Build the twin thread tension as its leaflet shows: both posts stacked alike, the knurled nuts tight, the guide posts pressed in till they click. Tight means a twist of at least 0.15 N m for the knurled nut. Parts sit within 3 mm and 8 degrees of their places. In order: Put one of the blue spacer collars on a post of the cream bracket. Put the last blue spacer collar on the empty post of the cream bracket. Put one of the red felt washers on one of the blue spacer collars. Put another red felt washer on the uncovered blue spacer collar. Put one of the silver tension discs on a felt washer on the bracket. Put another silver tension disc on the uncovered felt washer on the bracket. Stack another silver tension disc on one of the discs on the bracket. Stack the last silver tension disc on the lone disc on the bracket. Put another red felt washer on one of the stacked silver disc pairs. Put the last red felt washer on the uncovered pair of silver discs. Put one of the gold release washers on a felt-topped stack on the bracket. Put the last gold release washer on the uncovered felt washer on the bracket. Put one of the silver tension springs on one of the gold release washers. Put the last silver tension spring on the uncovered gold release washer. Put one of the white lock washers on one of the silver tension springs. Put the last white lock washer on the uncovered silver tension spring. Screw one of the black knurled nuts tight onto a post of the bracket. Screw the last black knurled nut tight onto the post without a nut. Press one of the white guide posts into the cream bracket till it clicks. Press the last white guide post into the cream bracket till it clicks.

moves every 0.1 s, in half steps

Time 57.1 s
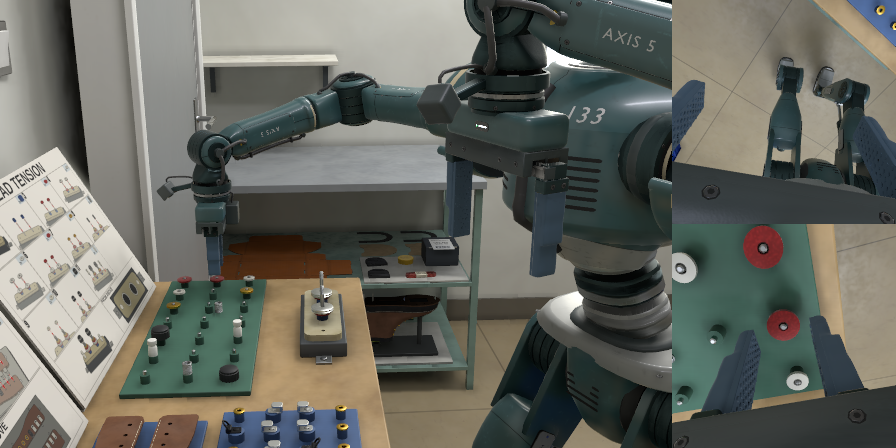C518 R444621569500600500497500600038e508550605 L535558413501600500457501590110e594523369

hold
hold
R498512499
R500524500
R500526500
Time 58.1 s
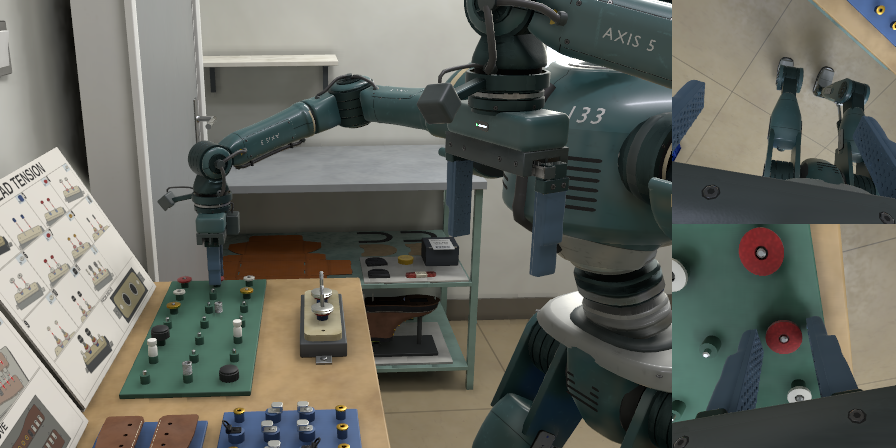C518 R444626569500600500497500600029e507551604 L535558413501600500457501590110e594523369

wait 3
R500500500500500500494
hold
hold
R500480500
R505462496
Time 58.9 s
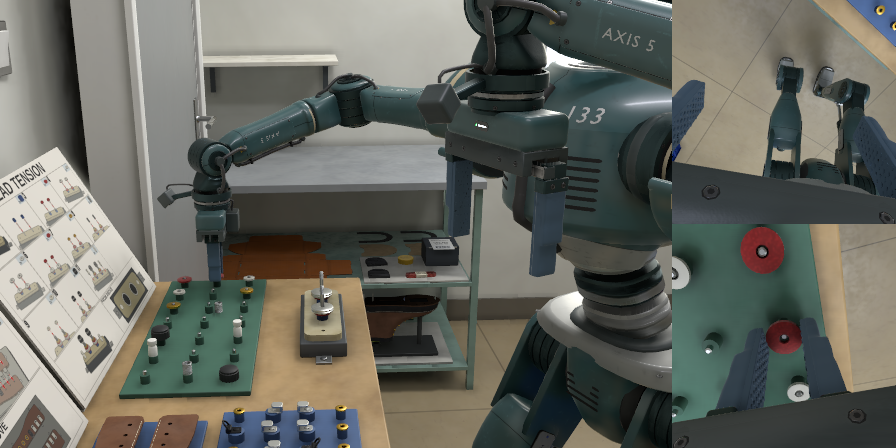C518 R444623569500600500497500600025e507550605 L535558413501600500457501590110e594523369

R526452473
R549456447
R569464428
R582472417
R587476411
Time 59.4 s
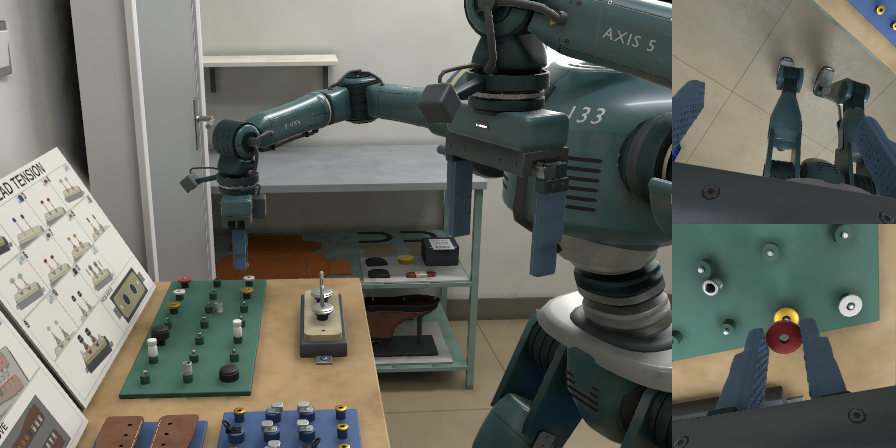C518 R459613552499600500497500600025e510549607 L535558413501600500457501590110e594523369

R590478410
R589478407
R588478409e467490473 Le500500500
R589478407e458486461
R586480413
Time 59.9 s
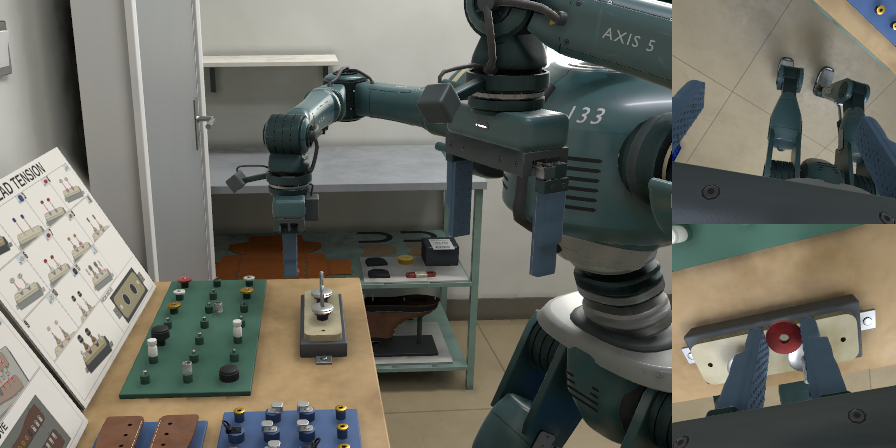C518 R482607528499600500497500600025e503547601 L535558413501600500457501590110e594523369

R574488427
R556496444
R534506466
R513510484
R503508495
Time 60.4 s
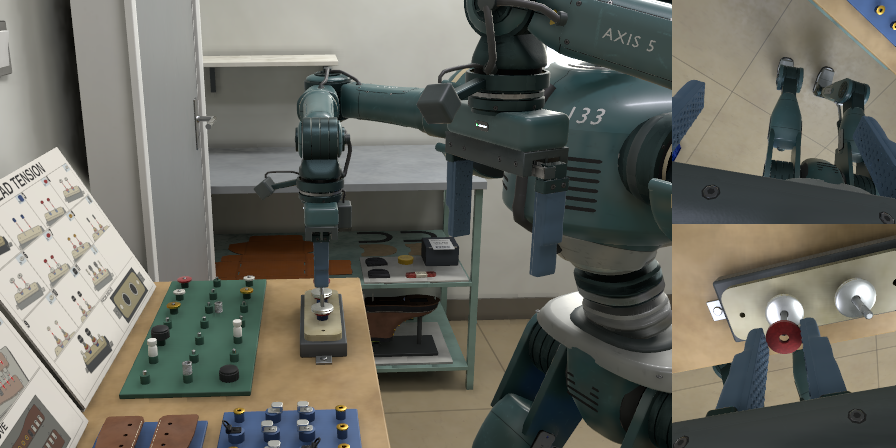C518 R492607517500600500497500600025e495547592 L535558413501600500457501590110e594523369

R500504500
hold
hold
R500502500
R500504500
R503510499
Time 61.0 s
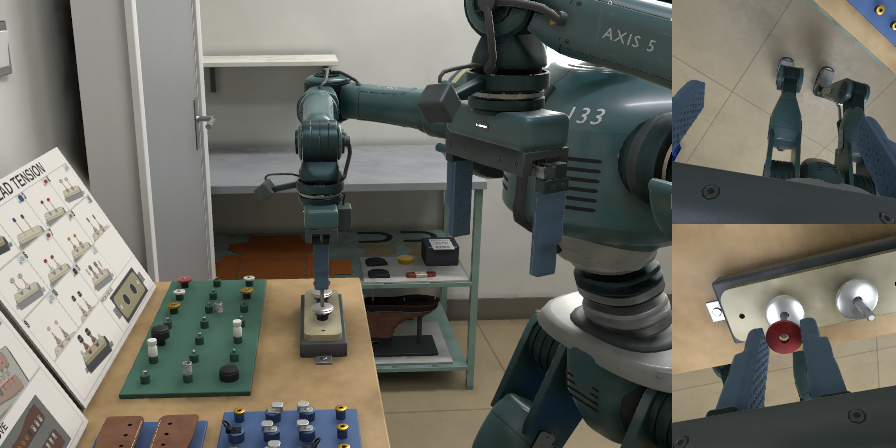C518 R492608518500600500497500600025e495547592 L535558413501600500457501590110e594523369

R502518501
R500530500
R500540500
R500536500
R500524500500500500514
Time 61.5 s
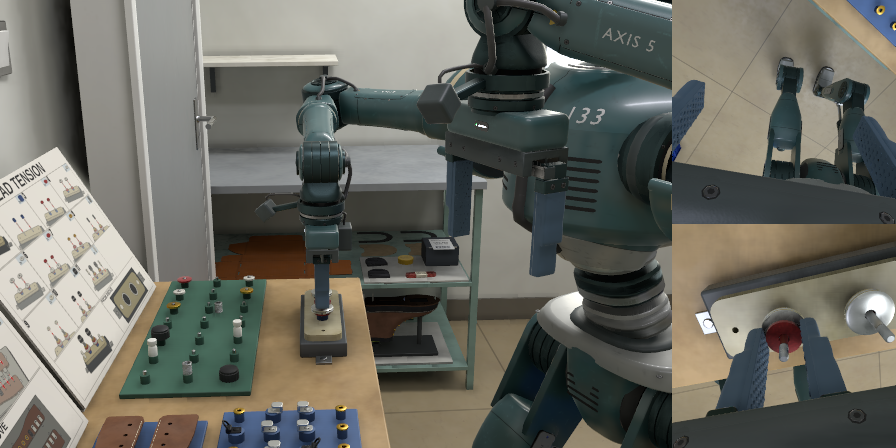C518 R492616518500600500497500600025e495550592 L535558413501600500457501590110e594523369

R500510500500500500509
hold
hold
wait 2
R485486499
R465474501500500500504
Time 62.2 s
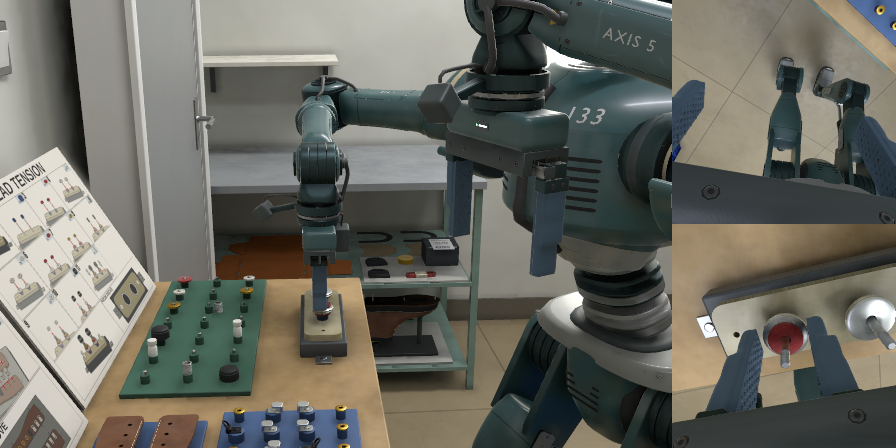C518 R490615517500600500497500600034e495550591 L535558413501600500457501590110e594523369

R434476512
R409488530
R396498557e522494530
R400506580e530496537
R399510593e531500535
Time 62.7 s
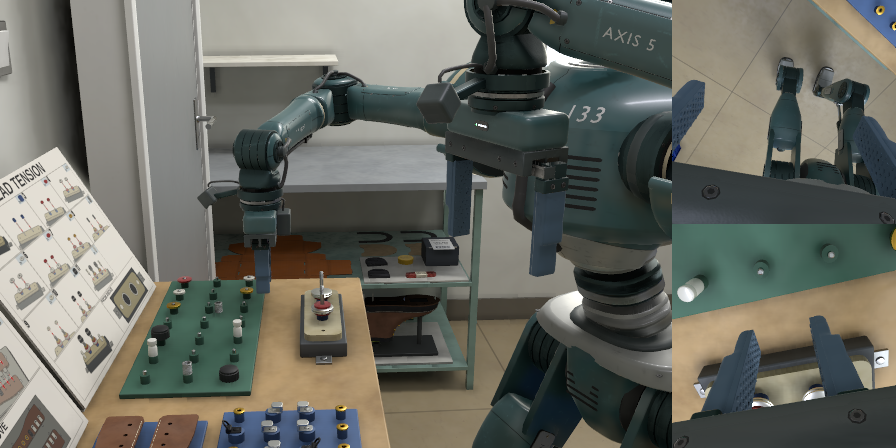C518 R467613531500600500497500600038e499548597 L535558413501600500457500590110e594523369

R404512593e523504524
R402512592e513502514
R401514594e504500505
R404512593
R404512593
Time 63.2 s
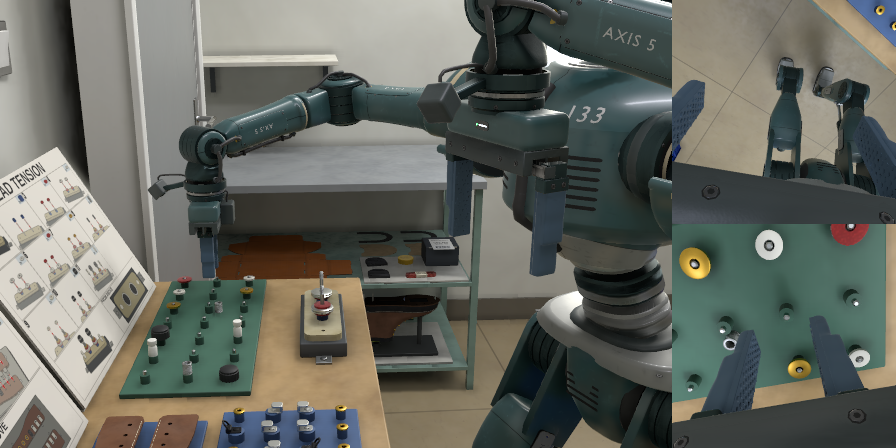C518 R442616556501600500497500600038e502549600 L535558413501600500457501590110e594523369

R416514579
R434516562
R458518536
R480520516
R493514505
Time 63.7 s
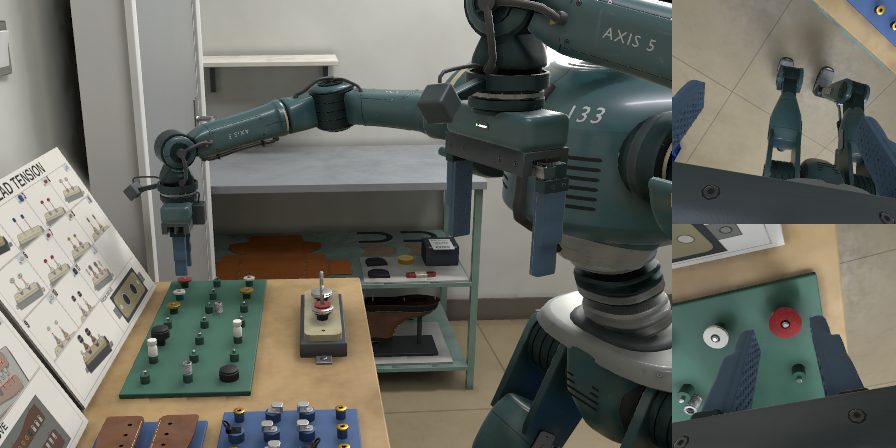C518 R430621568500600500497500600038e498551595 L535558413501600500457501590110e594523369

hold
hold
hold
R500510500
R500522500
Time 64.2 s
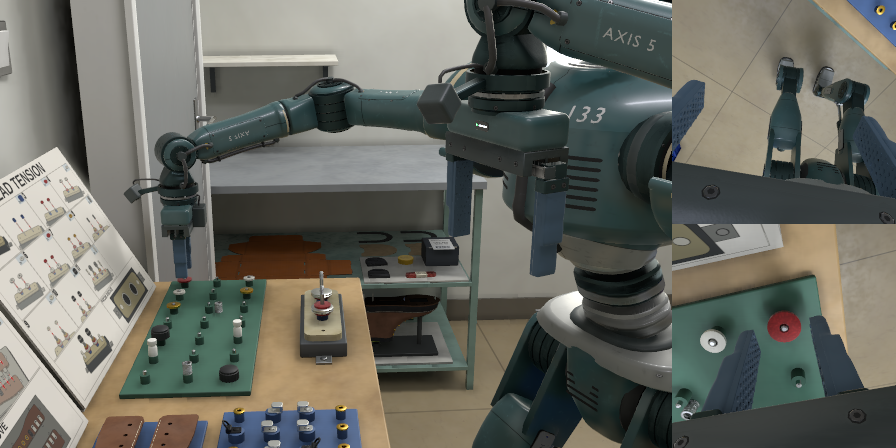C518 R430622568500600500497500600038e498551595 L535558413501600500457501590110e594523369

R500524500
R498516499
R500508500
hold
R500500500
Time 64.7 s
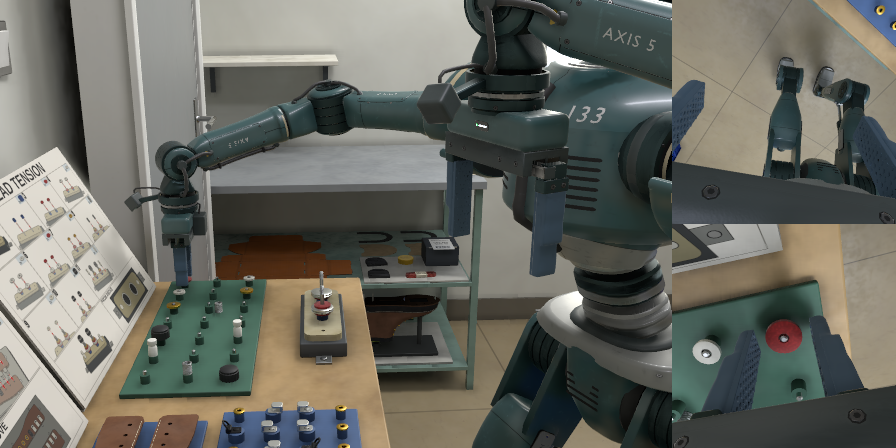C518 R430625568500600500497500600038e497552595 L535558413501600500457501590110e594523369

R500500500500500500482
hold
R500500500
hold
hold
hold
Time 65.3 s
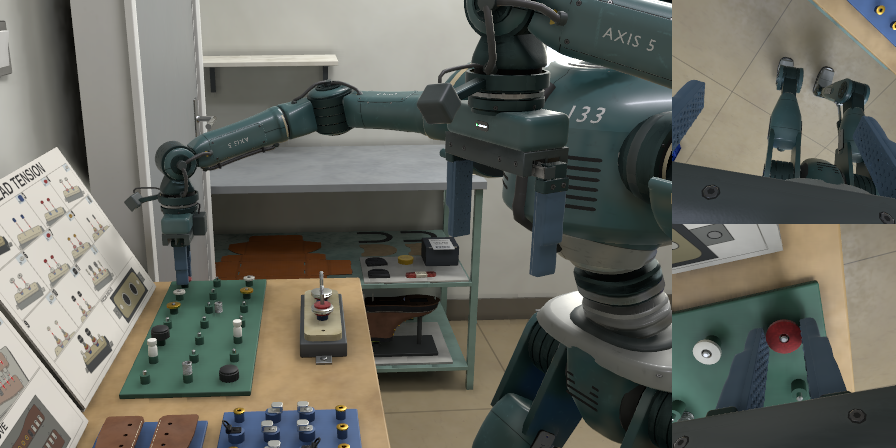C518 R430625568500600500497500600025e497552595 L535558413501600500457501590110e594523369

R500480500500500500494
R505460496
R533452481
R565454465
R592464452
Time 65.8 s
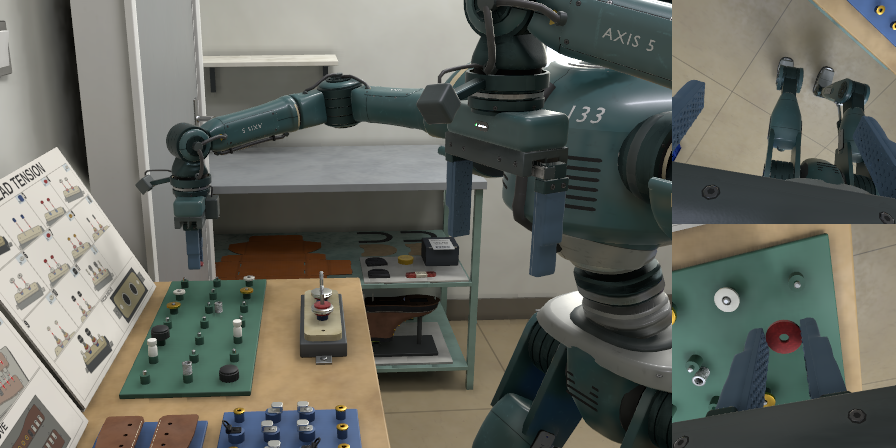C518 R438616563499600500497500600025e501550599 L535558413501600500457501590110e594523369

R606472444
R613478439
R613478439
R616476438
R616476438
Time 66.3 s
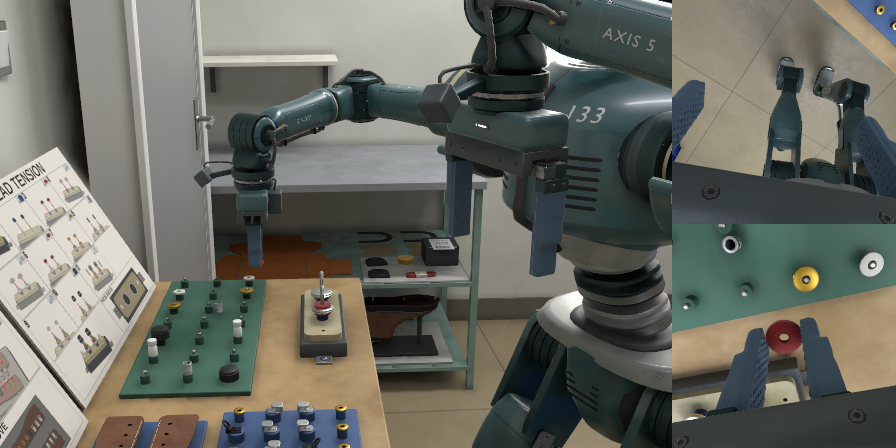C518 R467609547499600500496500600025e511549607 L535558413501600500457501590110e594523369

R613478439
R610480439
R597488448
R574496461
R542506477e489494492 Le500502500
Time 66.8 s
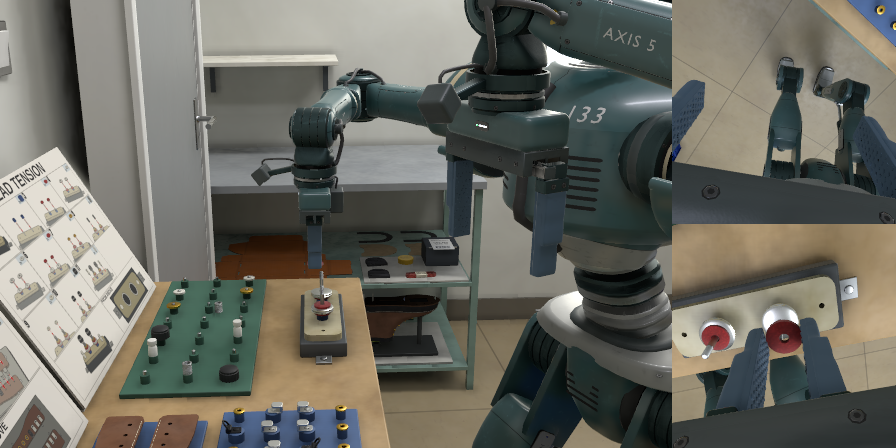C518 R491606534499600500497500600024e510549607 L535558413501600500457501590110e594523369

R520512488
hold
hold
hold
R500502500
R500506500
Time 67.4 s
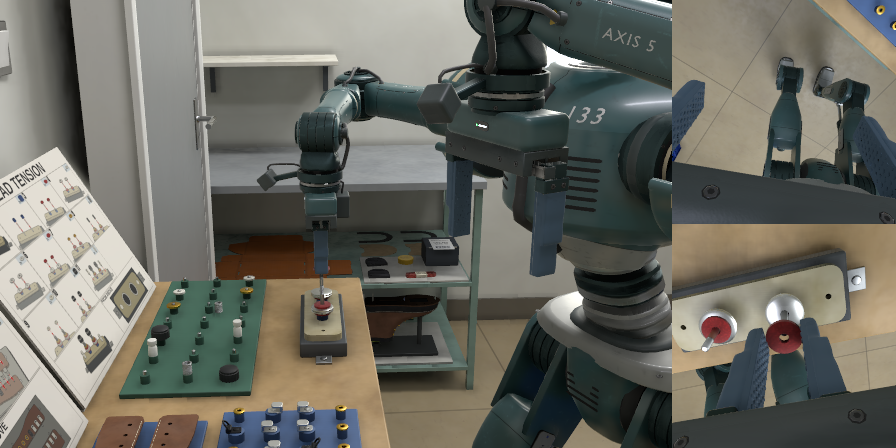C518 R492608533500600500497500600024e509548606 L535558413501600500457501590110e594523369

R500510500
R500518500
R500530500
R500540500
R500534500
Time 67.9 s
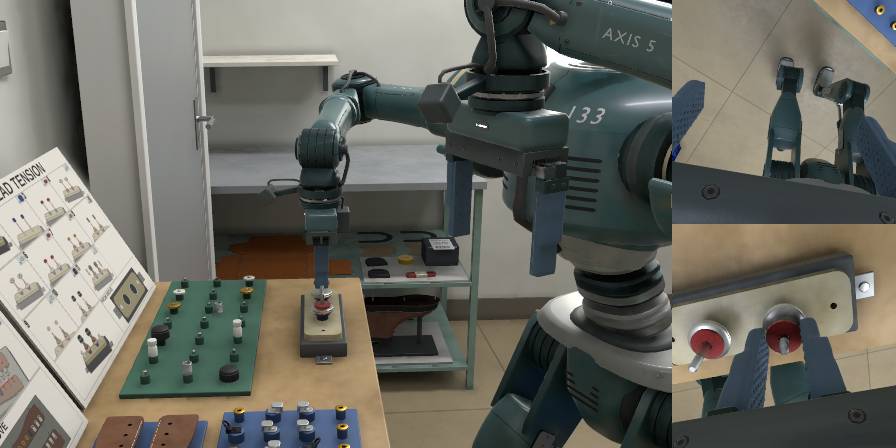C518 R492615533500600500497500600024e508549605 L535558413501600500457501590110e594523369

R500524500500500500514
R500512500500500500509
hold
hold
hold
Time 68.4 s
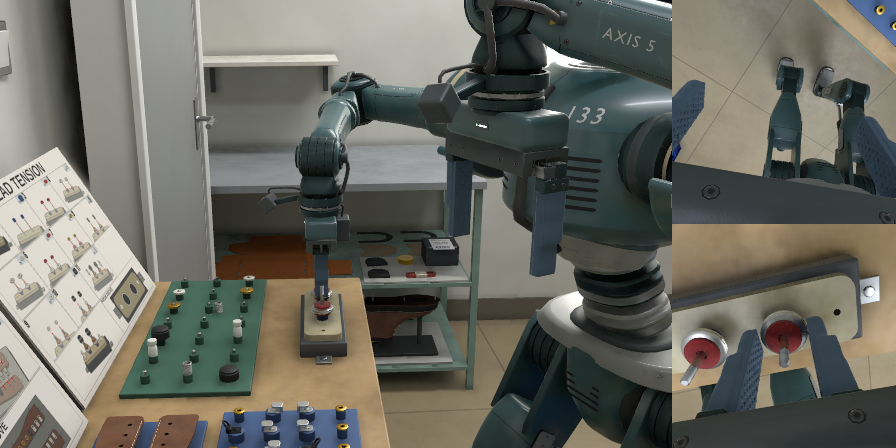C518 R492617533500600500497500600034e508550605 L535558413501600500457501590110e594523369

hold
R484484500
R463474501
R432480513
R408494532
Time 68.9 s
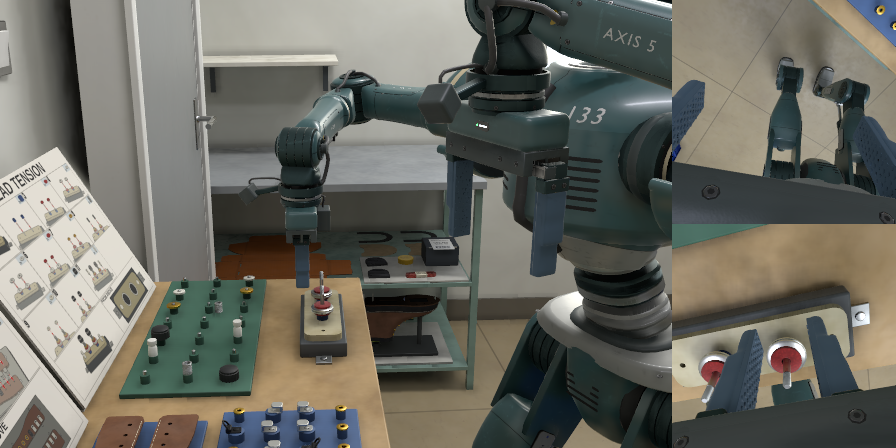C518 R482613535500600500497500600033e507549605 L535558413501600500457500590110e594523369

R396510562
R401520581
R417526582
R434526567
R460526540
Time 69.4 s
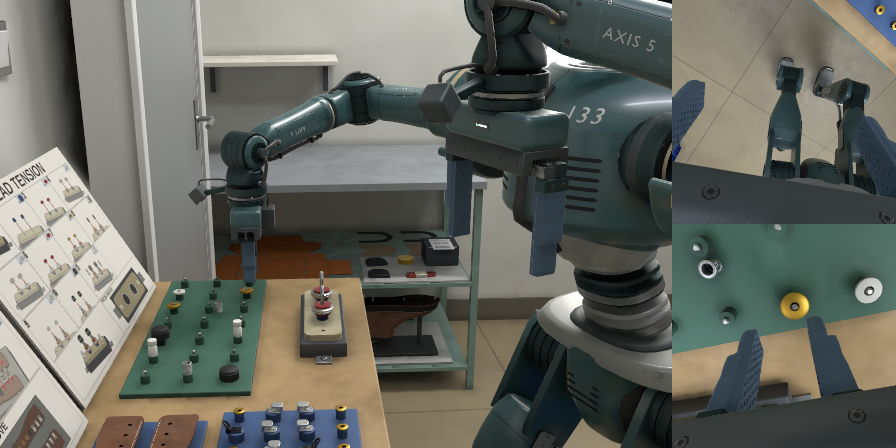C518 R460619553501600500497500600033e510550607 L535558413501600500457501590110e594523369

R481522519
R493514508
hold
hold
hold
R501510498
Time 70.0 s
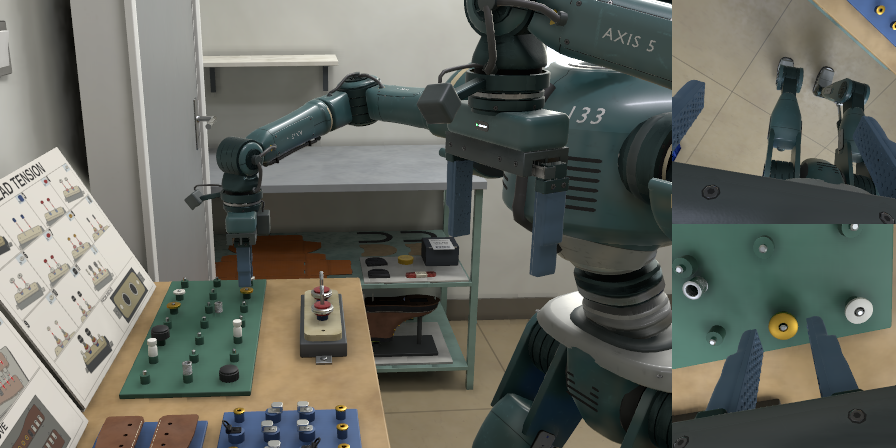C518 R459621555500600500497500600033e510550607 L535558413501600500457501590110e594523369

R501522498
R501524498
R500516500
R500508500
hold
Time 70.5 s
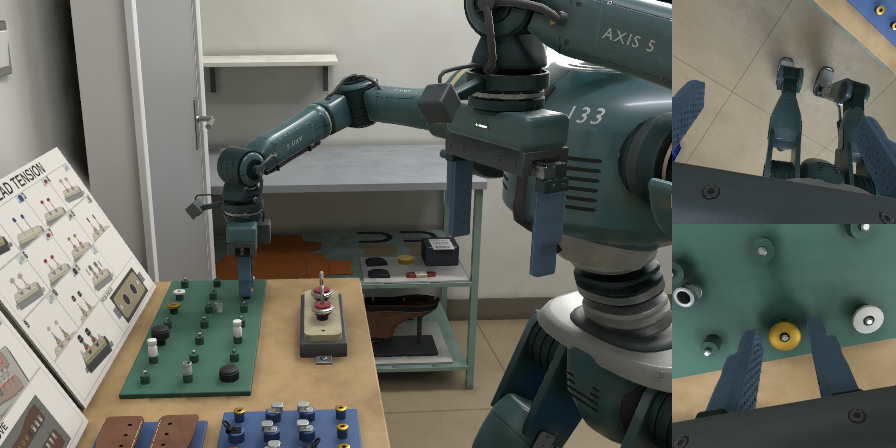C518 R459625554500600500497500600033e509551606 L535558413501600500457501590110e594523369

hold
R500500500500500500483
hold
hold
hold
